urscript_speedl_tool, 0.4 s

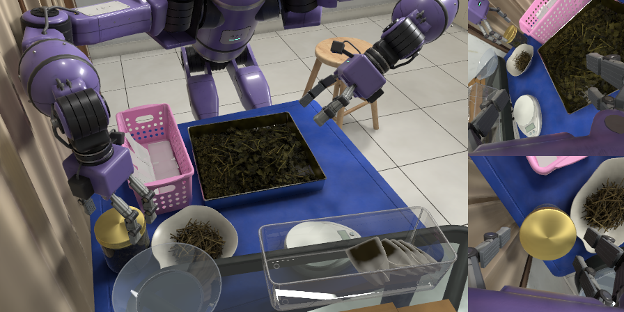R -254 612 555, 0 100 0, 91 0 -41, 115. L 156 536 773, -75 61 -25, 4 42 91, 128. Camera 732, -2 64 77, 100 4 0

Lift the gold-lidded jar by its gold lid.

speedl(in_tool([-0.001, 0.000, 0.033, 0.00, 0.00, 0.00]), a=5) # right
rq_move(25) # right
speedl(in_tool([0.000, 0.000, 0.000, 0.00, 0.00, 0.00]), a=5) # left
rq_move(0) # left
